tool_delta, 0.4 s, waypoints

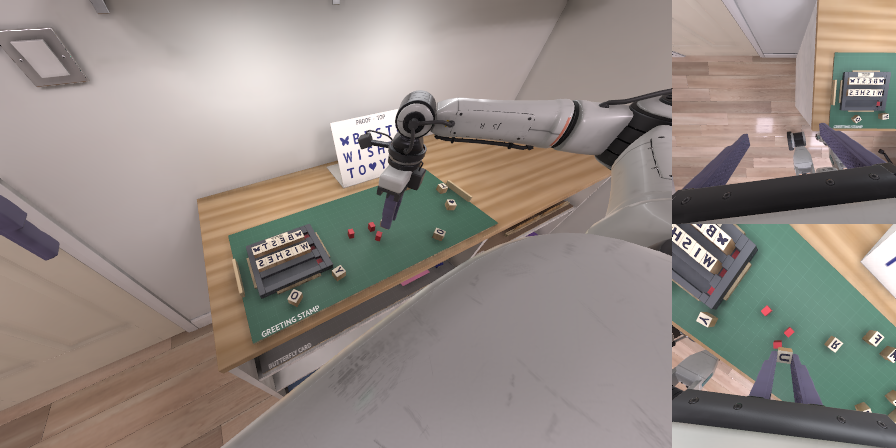R 135 414 396, 0 100 1, 53 0 85, 25. L -377 196 108, 0 100 0, 82 0 58, 128. Base. Camera 493, 0 74 68, 100 0 0

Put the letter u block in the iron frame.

R576377501500500446496 L501500500 B500500500
